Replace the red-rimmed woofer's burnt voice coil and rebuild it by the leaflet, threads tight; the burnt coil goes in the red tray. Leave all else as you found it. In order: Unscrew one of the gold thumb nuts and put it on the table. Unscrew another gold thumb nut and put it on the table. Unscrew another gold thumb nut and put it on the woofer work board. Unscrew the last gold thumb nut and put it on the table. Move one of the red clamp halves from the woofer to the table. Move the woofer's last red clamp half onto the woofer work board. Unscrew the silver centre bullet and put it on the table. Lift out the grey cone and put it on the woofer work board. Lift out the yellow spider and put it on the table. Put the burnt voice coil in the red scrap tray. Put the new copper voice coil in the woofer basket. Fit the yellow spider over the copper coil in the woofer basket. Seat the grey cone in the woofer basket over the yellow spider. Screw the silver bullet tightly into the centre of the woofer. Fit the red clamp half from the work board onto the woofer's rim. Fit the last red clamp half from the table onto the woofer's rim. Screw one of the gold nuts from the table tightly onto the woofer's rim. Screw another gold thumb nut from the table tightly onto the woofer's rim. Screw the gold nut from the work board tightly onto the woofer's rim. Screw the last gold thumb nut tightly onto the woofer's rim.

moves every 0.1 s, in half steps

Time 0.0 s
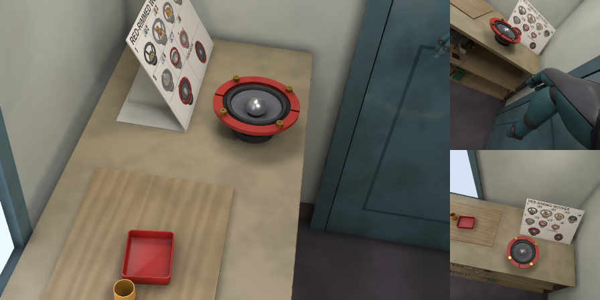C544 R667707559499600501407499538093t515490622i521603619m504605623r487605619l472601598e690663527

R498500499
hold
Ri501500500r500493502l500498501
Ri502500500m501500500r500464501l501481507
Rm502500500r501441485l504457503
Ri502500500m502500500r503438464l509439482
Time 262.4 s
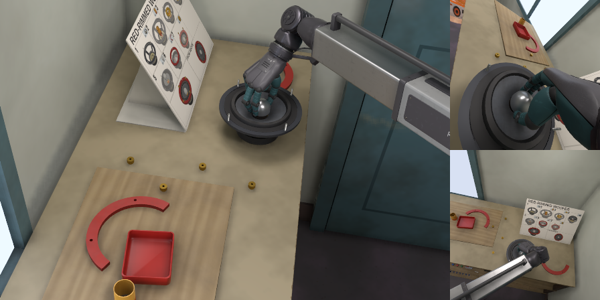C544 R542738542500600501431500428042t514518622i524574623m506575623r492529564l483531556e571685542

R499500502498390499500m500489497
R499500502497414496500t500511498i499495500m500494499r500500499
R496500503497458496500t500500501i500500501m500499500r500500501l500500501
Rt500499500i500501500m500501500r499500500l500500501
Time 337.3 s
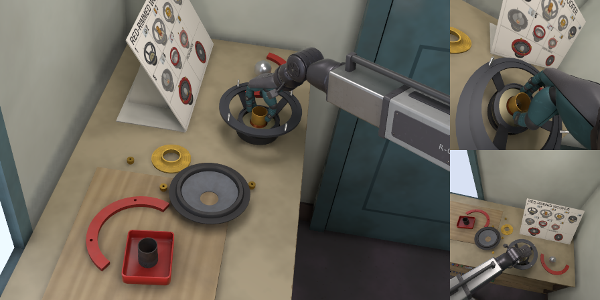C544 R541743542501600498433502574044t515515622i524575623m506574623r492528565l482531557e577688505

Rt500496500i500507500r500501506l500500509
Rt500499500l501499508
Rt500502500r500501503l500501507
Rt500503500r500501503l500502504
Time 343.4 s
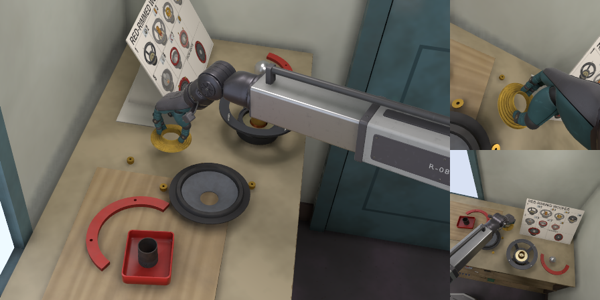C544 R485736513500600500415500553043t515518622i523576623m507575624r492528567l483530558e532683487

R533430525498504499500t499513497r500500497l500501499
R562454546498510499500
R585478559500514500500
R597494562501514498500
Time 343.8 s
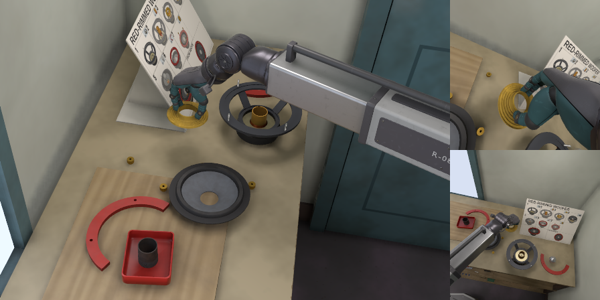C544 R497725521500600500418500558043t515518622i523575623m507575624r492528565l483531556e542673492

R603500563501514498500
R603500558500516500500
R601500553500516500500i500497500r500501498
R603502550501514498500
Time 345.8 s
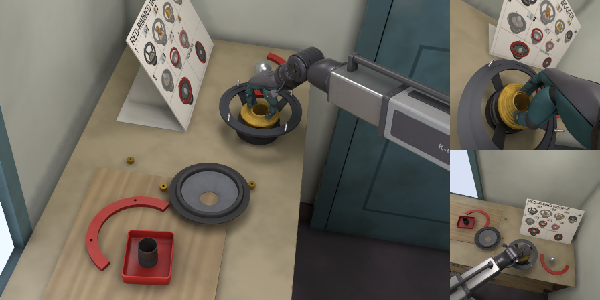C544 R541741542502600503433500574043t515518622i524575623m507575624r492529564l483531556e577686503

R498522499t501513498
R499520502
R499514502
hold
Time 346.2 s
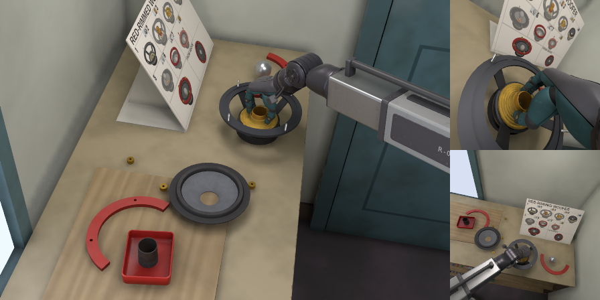C544 R541745542502600503433500574043t515517622i524575623m507575624r492529564l483531556e577690503

hold
hold
Rt500507499i500499500m500494499
Rt499500500i500499500m500501500r500500501
Rt500499500i500501500r500500501
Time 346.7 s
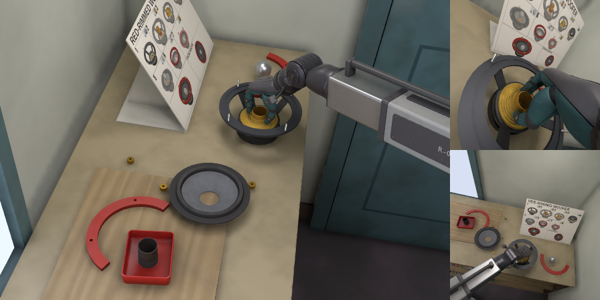C544 R541745542502600503433499574044t515516622i524576623m507576624r492529565l483531556e577690503

Rm500501500r500500499
Rt500499500i500502500m500501500r500500499
Ri500502500
Rt500495500i500505500m500505500r500500501
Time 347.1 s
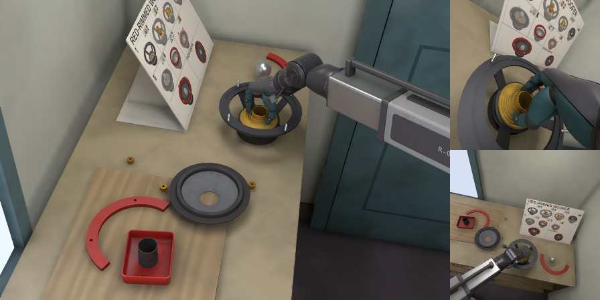C544 R541745542502600503433499574047t515515622i524578623m507577624r492529565l483531557e577690503

Rt500494500i500507500m500508499r500500503l499501504
Rt500495500m500507499r499501509l500500505
Rt500499500m500503499l500500510
Rr499502508l500501507
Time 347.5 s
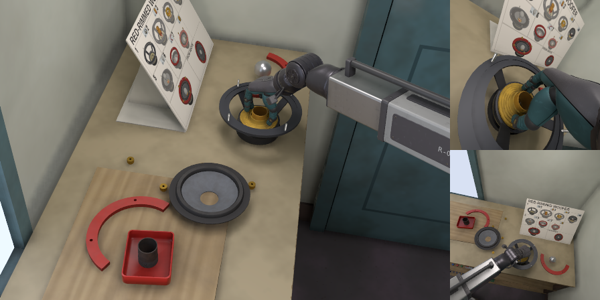C544 R541745542502600503433499574059t515510622i524584623m507584623r492529573l483531564e577690503

Rr500502505l500501508
Rr500501503l500500504
Rr500501502l500500504
hold
R500490500l500501502
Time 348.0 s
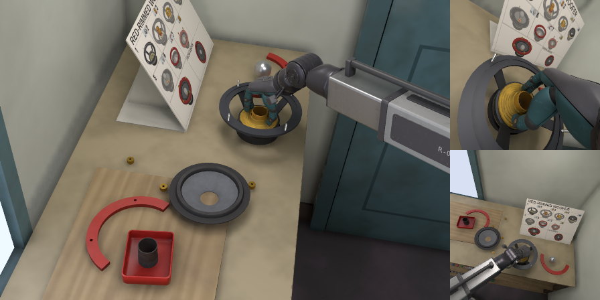C544 R541745542502600503433499574058t515511622i524584623m507584623r491531578l482532569e577690503

R500474500
R500456500
R497440501
R497440501
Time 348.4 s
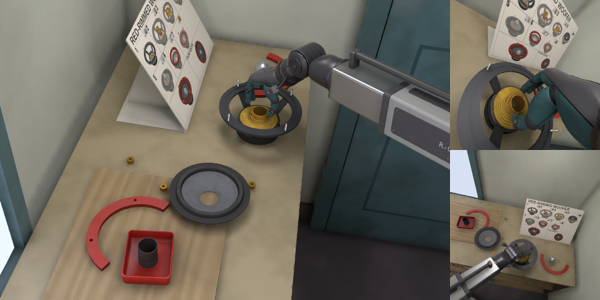C544 R541738542502600503433499574058t515511622i524584623m507584623r491532578l482532570e577682503

R499452502
R500470500
hold
hold
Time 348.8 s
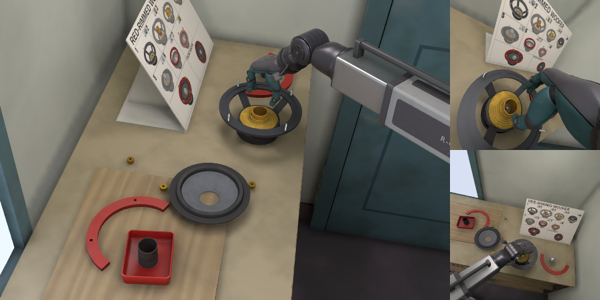C544 R541729542502600503433499574058t515511622i524584623m507584623r491532578l482532570e577676503

hold
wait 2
Rt500498500i499503500m499496499
Rt500492501i496509499m498486497
Rt500484501i494515497m498468484
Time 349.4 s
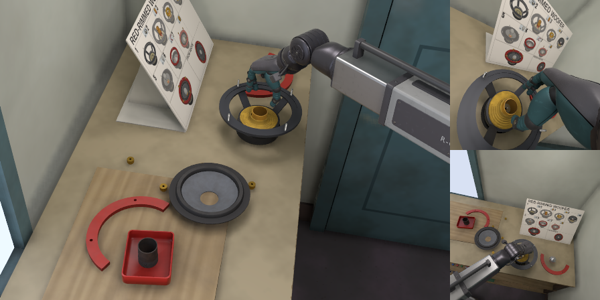C544 R541729542502600503433499574061t515507623i522590623m505576621r491532578l482532570e577676503

Rt500482500i494516496m500461473
Rt500486499i495511497m501467470
Rm502483479
Rm501493489
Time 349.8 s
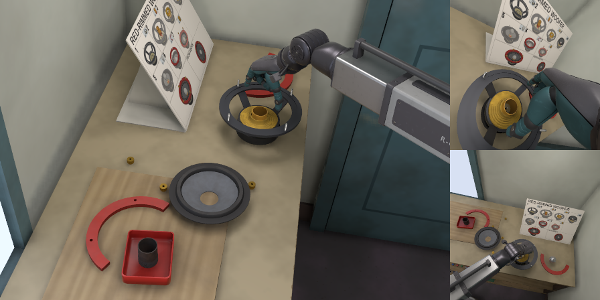C544 R541729542502600503433499574065t515490622i516603619m506538590r491532578l482532570e577676503

Rm500498495
R496500498500502500500t501502500i500499501
R484500477498518499500t501506500i500495502
R472500453498540499500t500509500i499492502
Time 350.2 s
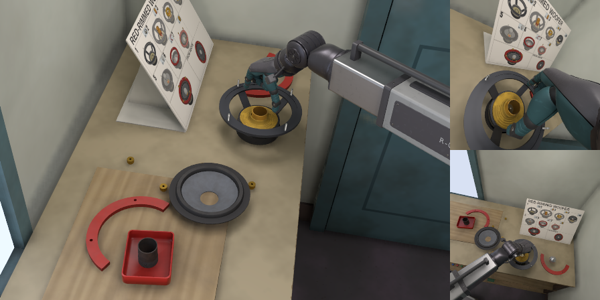C544 R540729540502600502437500578062t515492622i516602619m506537587r491532578l482532570e575676500

R459500429498558499500t500510500i500490503
R451500412496572500500t500510499i500491500
R453498404496578500500t500510493i500491495
R455498400496582500500t500511488i500491490
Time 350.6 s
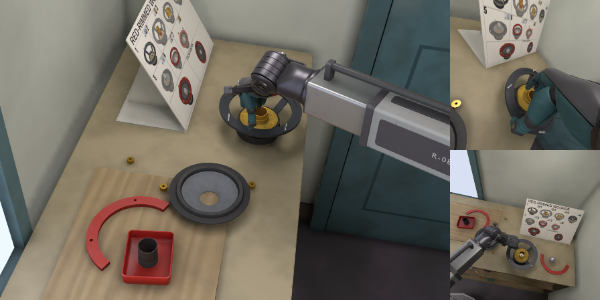C544 R530729519501600497490503599040t515507619i515588619m506537587r491532578l482532570e558676481

R459500400496580500500t500509487i500491486
R462504399497580501500t501509490i501490488
R469518412497570501500t501509493i501490493
R477536429496556500500t502510495i502489497
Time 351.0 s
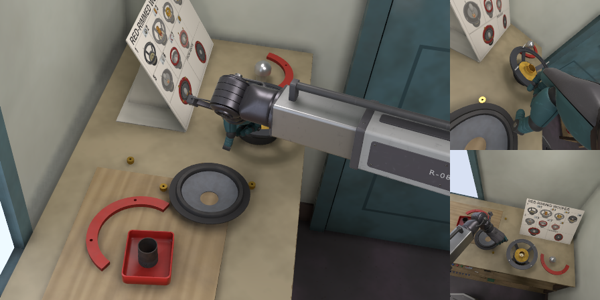C544 R523731501497600496539505592025t516517607i516577606m506537587r491532578l482532570e539677464

R486558455496534500500t500504499i500501500
R493572481497516501500t500505498i500497498m501499498r500499498l500500499
R497568496t500501499i500497499m501500500r500500499l500500501
R498554499t501503499l500500501
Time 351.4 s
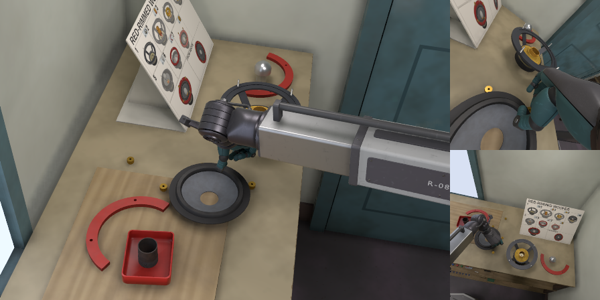C544 R521746494496600495554507584015t517524604i517572605m507536586r491531578l482532570e534688461

R500530500t500499500i500499500m500500501
Rt500503499i500498499m500500499r500499498l501500499
R499502502t500502500i500499501m499500500r500499500l500500501
Rt500501500i500498500r500500499l501500500
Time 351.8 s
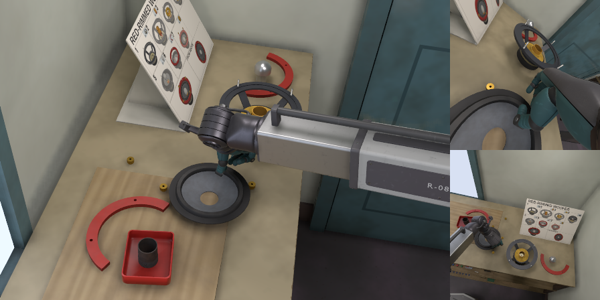C544 R521748494496600494553507584013t517525604i517570604m507536586r491531578l482532570e534691461

Rt501503499i501496499m500499498r500500497l501500499
Rt501500500i500499500m500500501r500501500l500501501
R500506500
R500520500t500499501r500500501
R499528502i500501500
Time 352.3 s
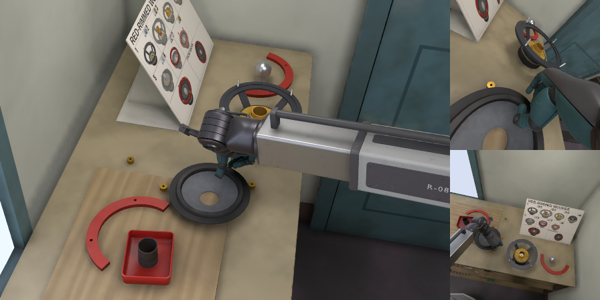C544 R521751494496600494553507584011t518526604i517569605m506536587r491532578l482533571e534693461

R499528502i500501500
R499522502
hold
hold
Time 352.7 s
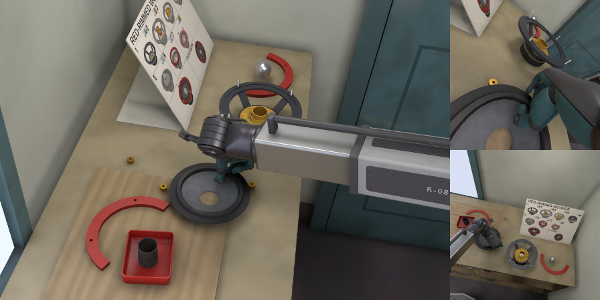C544 R521755494496600494553507584012t518526604i518569605m506536587r491532578l481533571e534697461

Rt500502500i500499500
Rt500505500i500495500
hold
Ri501495500
Ri501495499
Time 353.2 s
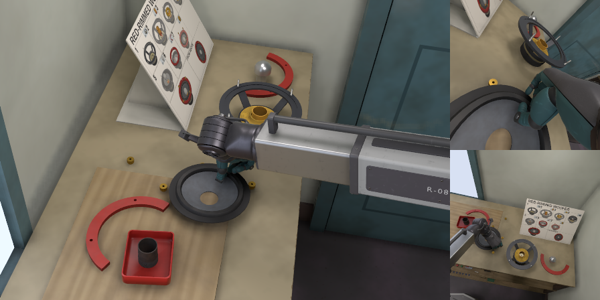C544 R521754494496600494553507584006t518530605i518566605m506536587r491532578l481533571e534697461

Rt500499499i501498499m500500499l501500500
Rt500502498i501495497m500499497r500499497l501499498
Rt500505497i501494496m500498496r500499496l502499496
Rt500504498i500496498m500498496r500499496
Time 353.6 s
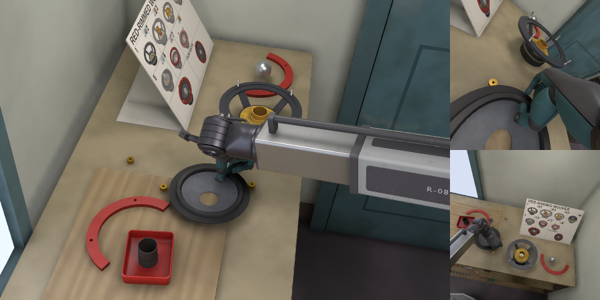C544 R521754494496600494553507584006t518529604i518565605m506535585r492531576l482532569e534697461

Rt500501499i500498499m500498496r500499496l502499496
Rm500498496r500499496l501499496
Rm500499496r500499496
Rt500503499i501496499m500499497r500499496l500500498
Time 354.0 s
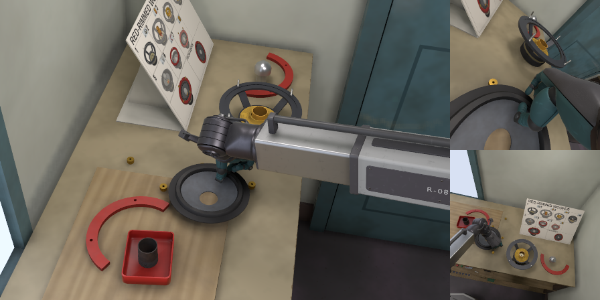C544 R521754494496600494553507584005t518529604i518565605m506533580r492530573l483531564e534697461

R499496502m500500497r500499496l500500498
R499476502i501495498m500500497
R500450500t500504498r500500497
R502426501m500500498r500500497
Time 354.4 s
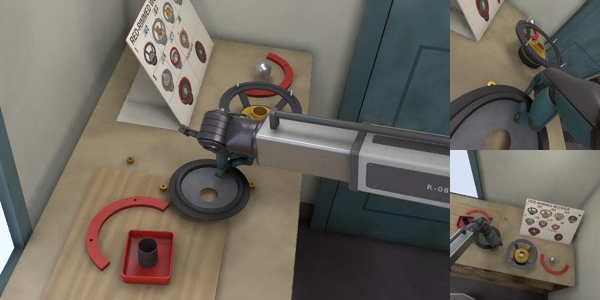C544 R521749494496600494553507584005t518529605i518565605m506533576r492529569l483530561e534692461

R499412502m500500498l501501499
R499410506498494499500r500500497
R497412516498484499500t500505497i501494497m500500498r500500497
R493438541500456500500m500500497r500500496l501500499
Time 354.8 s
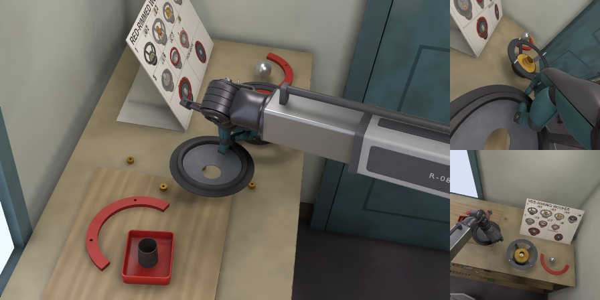C544 R521729496497600493548507587005t518529605i518565605m506533574r492529567l483531560e535675462

R493468565500430500500t500506497i501493497m500500497l501500498
R494488577500416500500t500507497m500500497r500500496
R495496580500412500500
R498500583502410501500i501492496
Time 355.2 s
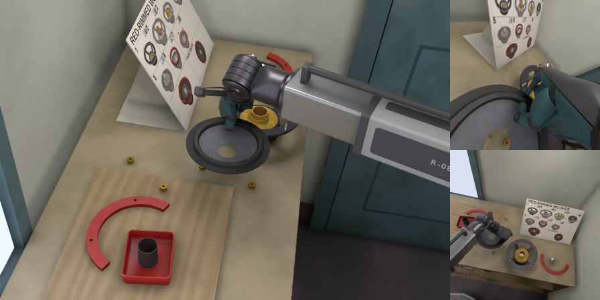C544 R520725511502600492492508599005t518529605i518565605m507533571r492529565l483531557e546672474

R498500581501414503500
R500500582501412503500
R502500583501412503500
R506502585498412504500
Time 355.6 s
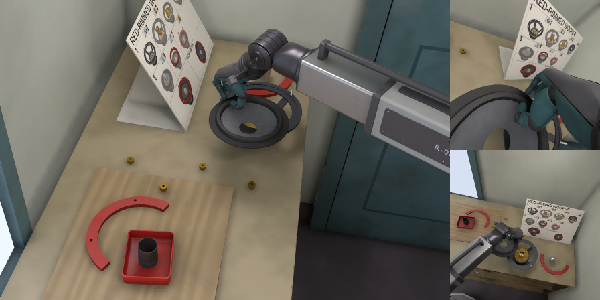C544 R520725526505600495439508579005t518529605i518565605m507533571r493529564l483531557e557672496

R508504584498414504500
R508508575498424504500
R507518563499438502500
R504530538499462502500
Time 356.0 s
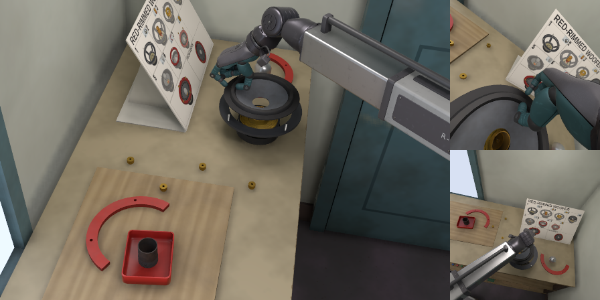C544 R522727544507600498404507526005t518529605i518565605m507533571r493529564l483531557e562673522

R501536516499484502500
R501526503
hold
hold
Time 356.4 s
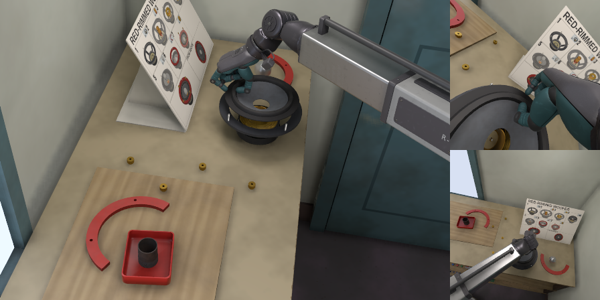C544 R522732546506600498402506519005t518529605i518565605m507533571r493529564l483531557e562678525

hold
R497512501504500502500
R498524499505500503500
R499528497
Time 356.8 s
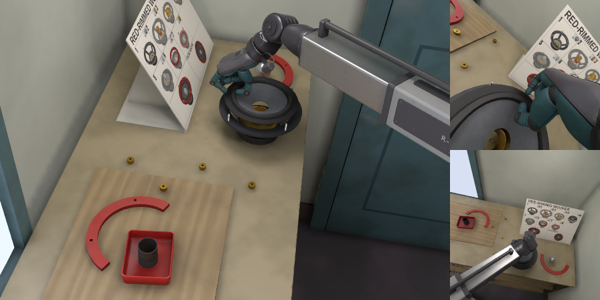C544 R522734546505600501402505519005t518529605i518565605m507533571r493529564l483531557e563680524

R500526500
R499520502
R500516500
R498510499
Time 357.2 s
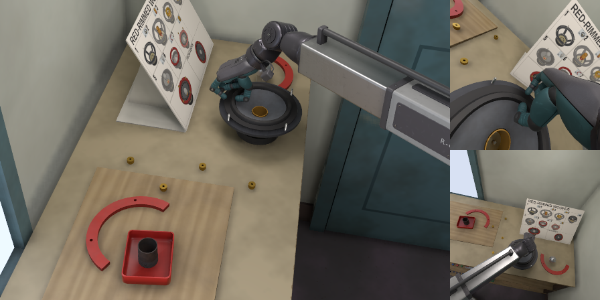C544 R522739546505600501402504519005t518529605i518565605m507533571r493529564l483531557e563684524

hold
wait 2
Rt500504498i501496498r500500499
Rt499500500i500501500r500500501l500500501
Rt500499500r499500500l499500500
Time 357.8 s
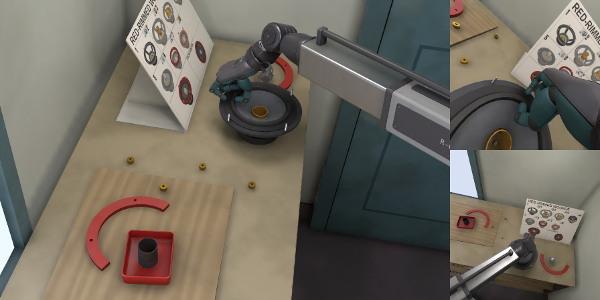C544 R522740546505600501402504519005t518529605i518565605m507533571r493529565l483531557e563685524

Rr500500499l500500499
Rt500498500i499502500m500500501r500501500l500500501
Rt500496499i499504500m500501508r500501505l500500502
Rt500497499m500502511r499501506l500500505
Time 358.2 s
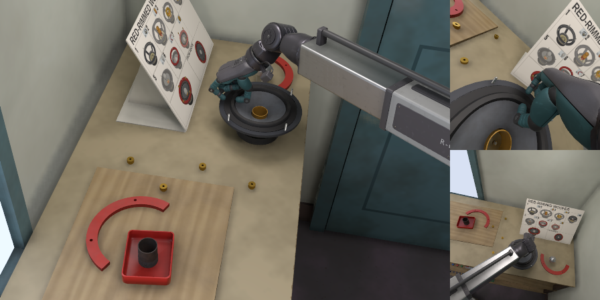C544 R522739546505600501402505519008t518527605i518567605m507533572r493530566l482531558e563685524

Rm500500508r499500504l500501509
Rm500501506r499501508l500501507
Rm500501505r500501503
Rm500501503r500501503l500501502
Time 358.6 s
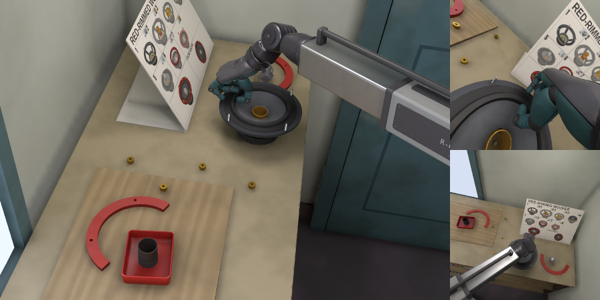C544 R522739546505600501402505519012t518525604i517570605m507534583r492531574l482532566e563685524

Rm500501503r500501503l500501502
Rm500501502l500501502
Rm500501502r500500503l500500504
Rm500501502l500500504
R500490500
R500474500m500501501
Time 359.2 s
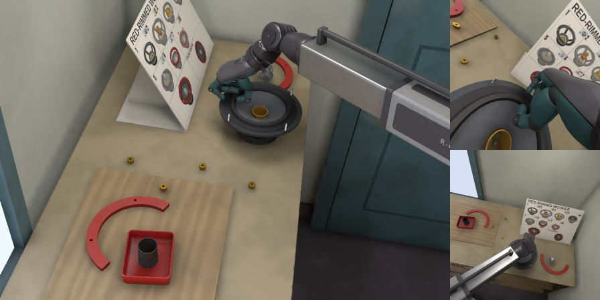C544 R522739546505600501402505519012t518525604i517570605m507535586r492531578l482532570e563684524

R500456500
R499440502
R499442502
R498452499
